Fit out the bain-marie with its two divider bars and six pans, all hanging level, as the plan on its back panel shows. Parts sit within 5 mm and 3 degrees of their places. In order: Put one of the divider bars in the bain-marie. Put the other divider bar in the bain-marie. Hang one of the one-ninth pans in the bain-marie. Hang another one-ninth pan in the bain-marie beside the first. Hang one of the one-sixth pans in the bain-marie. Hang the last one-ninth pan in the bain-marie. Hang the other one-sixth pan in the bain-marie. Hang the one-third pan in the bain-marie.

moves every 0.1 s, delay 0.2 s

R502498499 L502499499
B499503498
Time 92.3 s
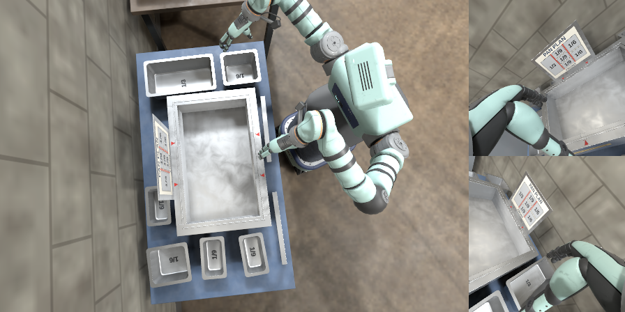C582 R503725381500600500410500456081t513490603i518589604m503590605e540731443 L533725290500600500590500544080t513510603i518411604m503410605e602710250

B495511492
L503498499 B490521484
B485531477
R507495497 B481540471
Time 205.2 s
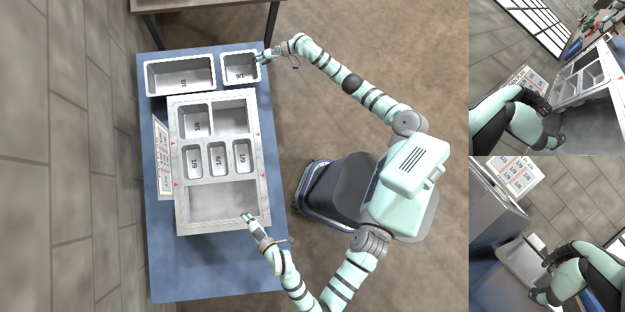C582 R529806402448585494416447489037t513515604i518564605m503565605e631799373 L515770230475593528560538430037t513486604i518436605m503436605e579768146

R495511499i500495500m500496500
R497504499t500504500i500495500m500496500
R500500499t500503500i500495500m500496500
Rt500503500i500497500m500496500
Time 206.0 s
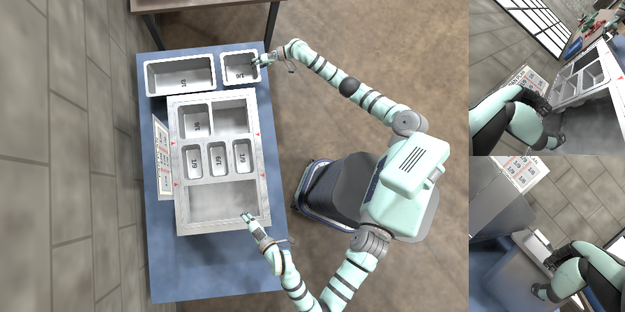C582 R526814402448585494416447489022t513522604i517555605m503557605e629800371 L515770230475593528560538430037t513486604i518436605m503436605e579768146

Rt500504500i500494499m500496500
Ri500494499m500496500
Rt500504500i500495500m500496500
Rt500504500i500498500m500496500
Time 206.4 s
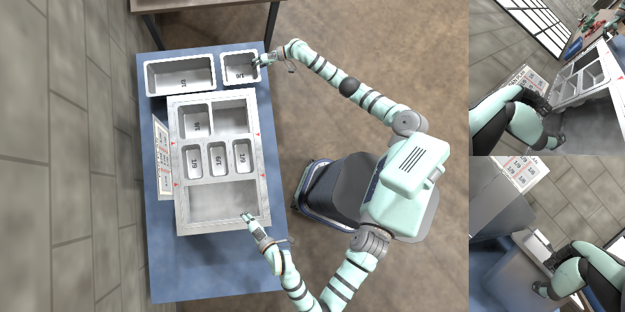C582 R526814402448585494416447489012t513525604i518548605m503552605e629800371 L515770230475593528560538430037t513486604i518436605m503436605e579768146

Rt500504500i500501500m500495500
Rt499500500m500495500
R501498500m500495500
Rt500506498i500495498m500499499
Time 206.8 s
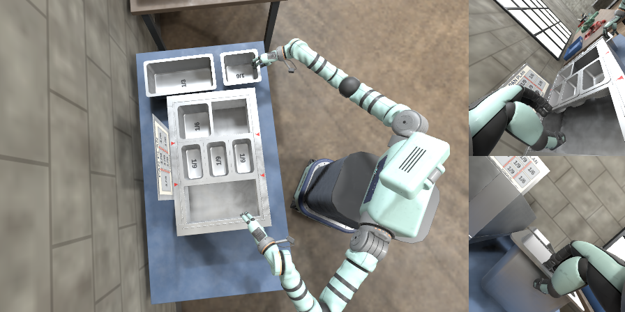C582 R526814402448585494416447489004t513529604i518545605m503547605e629800371 L515770230475593528560538430037t513486604i518436605m503436605e579768146

Rt501513496i499490497m500498498
Rt502518493i499488495m500496497
hold
Rt502516494i499489495m501495497
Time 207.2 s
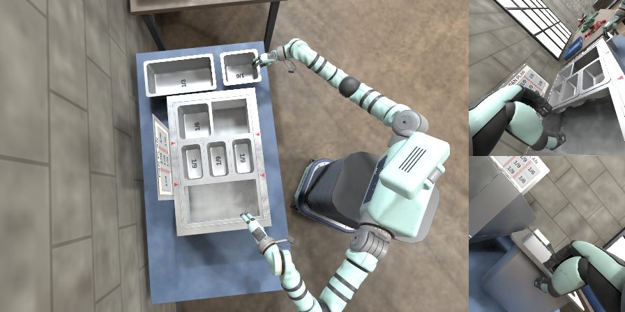C582 R526814402448585494416447489000t513531604i517544605m503544605e629800371 L515770230475593528560538430037t513486604i518436605m503436605e579768146

hold
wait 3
R502497499
hold
hold
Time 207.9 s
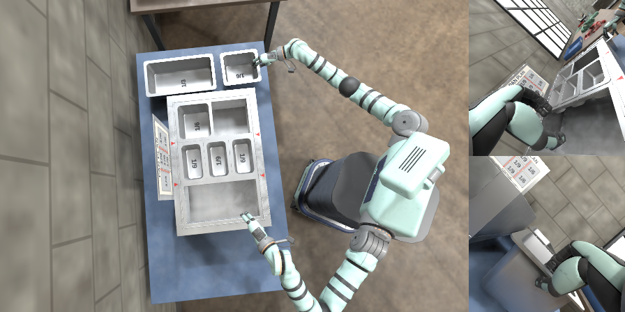C582 R526814402448585494416447489000t512532604i516543605m504544604e629800371 L515770230475593528560538430037t513486604i518436605m503436605e579768146

R502487499
R502476499499500501500
R501467500
R502460500
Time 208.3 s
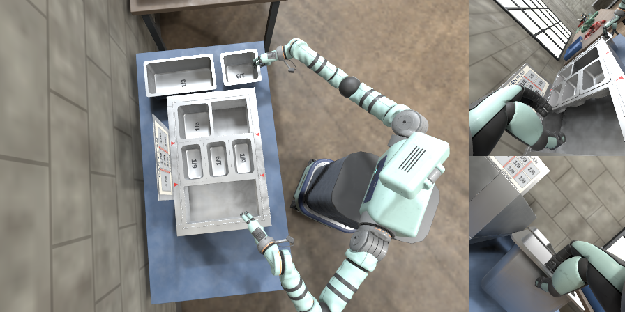C582 R526813402448585494416447490000t512532604i516543605m504544604e629800371 L515770230475593528560538430037t513486604i518436605m503436605e579768146

R502454499
R502452500
R502451499
R502451499
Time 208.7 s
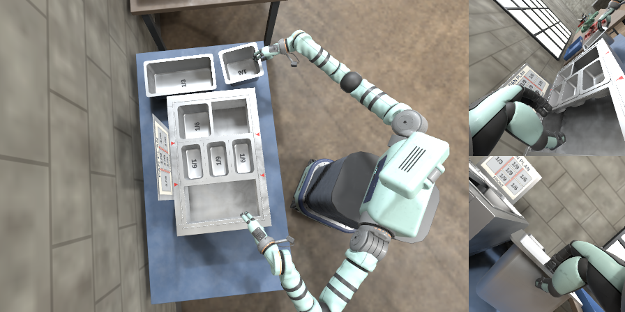C582 R526797402448585493416447490000t511531604i516543605m504544605e629793374 L515770230475593528560538430037t513486604i518436605m503436605e579768146

R502454500
R502457500500500502500
R502464499
R502473499
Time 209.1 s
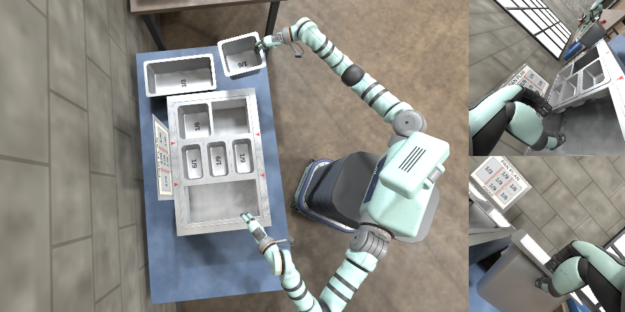C582 R526777402448585493416447490000t511531604i516543605m504544605e626783377 L515770230475593528560538430037t513486604i518436605m503436605e579768146

R502484500
R502493500
hold
hold
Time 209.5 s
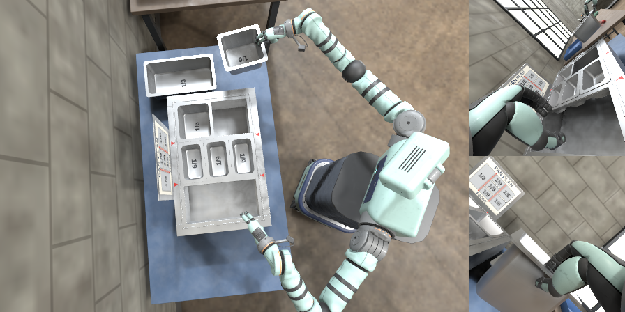C582 R526766402447585493416447490000t511531604i516543605m504545605e624776378 L515770230475593528560538430037t513486604i518436605m503436605e579768146

hold
hold
R502498499
Rt504516494i501488495m499495498
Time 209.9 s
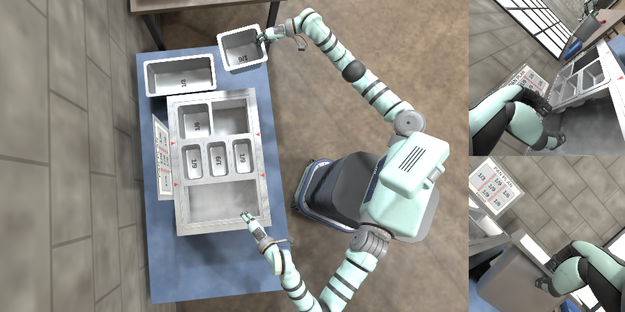C582 R526766402447585493416447490000t511531604i516543605m504545605e624776378 L515770230475593528560538430037t513486604i518436605m503436605e579768146

R501498499
hold
Ri498491496m501495498
hold
